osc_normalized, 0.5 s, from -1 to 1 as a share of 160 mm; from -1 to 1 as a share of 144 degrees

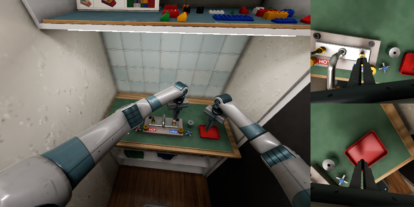R 661 -325 104, 0 0 -100, -72 -69 0, 6. L 697 -86 142, 0 0 -100, 28 -96 0, 6. Base. Camera 139 5 821, 71 7 -70, 9 -100 0

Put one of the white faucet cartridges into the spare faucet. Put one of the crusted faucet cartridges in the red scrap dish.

[-0.022, -0.013, -0.169, 0.000, 0.000, 0.000, 1.00, -0.001, -0.001, -0.067, 0.000, 0.000, 0.000, 1.00, 0.000, 0.000, 0.000]
